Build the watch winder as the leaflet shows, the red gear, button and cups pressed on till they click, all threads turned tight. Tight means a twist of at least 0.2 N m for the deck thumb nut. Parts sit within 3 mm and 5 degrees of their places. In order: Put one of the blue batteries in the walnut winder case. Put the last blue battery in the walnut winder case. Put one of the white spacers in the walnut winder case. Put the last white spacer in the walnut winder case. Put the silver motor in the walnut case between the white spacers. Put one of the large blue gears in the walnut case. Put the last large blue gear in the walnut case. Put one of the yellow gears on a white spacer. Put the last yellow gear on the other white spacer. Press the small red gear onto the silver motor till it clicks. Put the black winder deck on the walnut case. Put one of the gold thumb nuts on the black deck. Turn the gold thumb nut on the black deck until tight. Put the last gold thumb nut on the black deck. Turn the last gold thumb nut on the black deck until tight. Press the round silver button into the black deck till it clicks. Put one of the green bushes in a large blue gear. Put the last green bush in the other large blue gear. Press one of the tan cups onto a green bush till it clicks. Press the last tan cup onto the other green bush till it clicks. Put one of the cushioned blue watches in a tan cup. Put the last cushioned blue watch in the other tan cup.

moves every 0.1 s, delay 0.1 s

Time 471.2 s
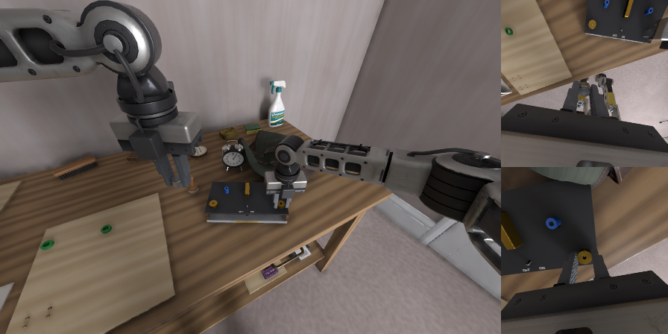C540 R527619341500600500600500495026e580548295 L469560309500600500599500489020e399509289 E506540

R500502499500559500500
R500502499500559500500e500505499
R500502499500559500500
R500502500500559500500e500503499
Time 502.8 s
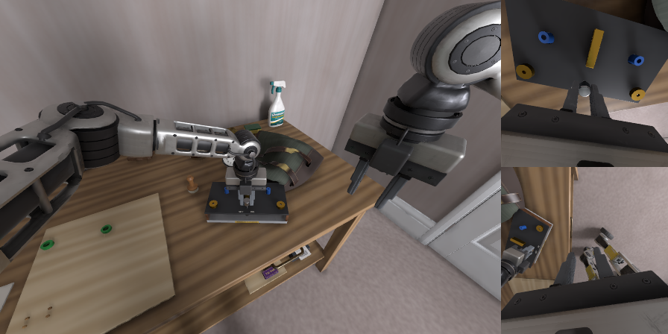C540 R552561301500600500571500430034e616524272 L499615341500600500600500498020e438536311 E506540

L500509500
L500508500
L501505500
L500502500
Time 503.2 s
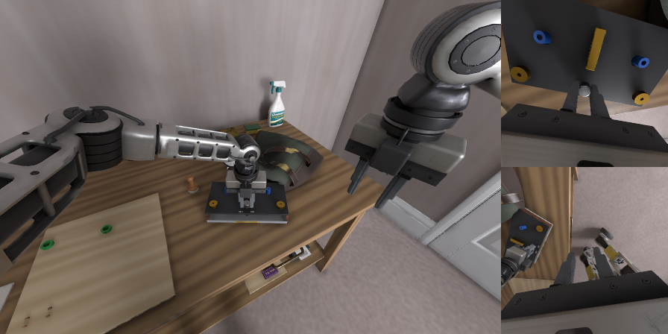C540 R552561301500600500571500430034e616524272 L499618341500600500600500498020e439537311 E506540

hold
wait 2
L500502500
L500505500
L500508500
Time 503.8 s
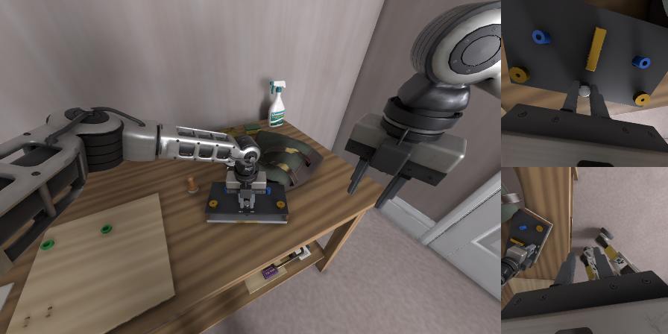C540 R552561301500600500571500430034e616524272 L499619341500600500600500498020e439538311 E506540

L500509500
L500512500500499500500
L500515500
hold
